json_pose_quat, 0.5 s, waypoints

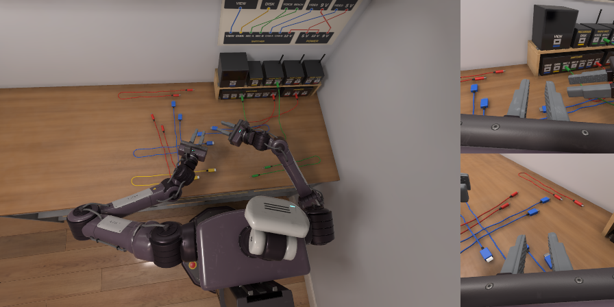R 547 -2 136, 56 73 -40, 81 -58 7, 28. L 500 102 186, 91 -36 -21, -37 -93 0, 21. Base. Camera 83 142 1149, 31 -16 -94, -12 -99 12
{"right": {"position": [0.547, -0.002, 0.136], "rotation": [0.222, -0.736, -0.400, -0.499], "gripper": 0.028}, "left": {"position": [0.500, 0.102, 0.186], "rotation": [0.119, 0.763, -0.147, 0.619], "gripper": 0.021}, "base": [0.000, 0.000, 0.000]}

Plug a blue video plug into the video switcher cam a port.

{"right": {"position": [0.597, 0.000, 0.057], "rotation": [0.238, -0.721, -0.577, -0.301]}}
